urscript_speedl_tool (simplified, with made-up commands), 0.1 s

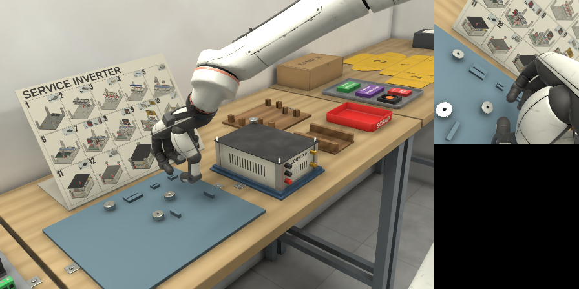R -123 465 838, 0 100 0, -70 0 72, 17, tips 24 40 155, 24 94 157, 9 62 105, -14 57 94, -30 55 85. Base. Camera 512, -3 42 91, 100 7 0

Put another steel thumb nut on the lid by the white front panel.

speedl(in_tool([0.030, 0.011, 0.045, 0.00, 0.00, 0.00]), a=5)
rq_move(219)
set_thumb([0.008, -0.012, 0.000])
set_index([0.000, 0.000, 0.000])
set_middle([0.000, 0.000, 0.000])
set_ring([0.000, 0.000, 0.000])
set_little([0.000, 0.000, 0.000])
set_base([0.000, 0.000, 0.00])
